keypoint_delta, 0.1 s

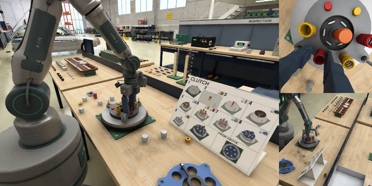R -47 402 671, 0 100 -1, 51 1 86, 34. Base. Camera 494, 0 42 91, 100 1 0

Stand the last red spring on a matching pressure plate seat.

R501498502497500494503500504 B500500500
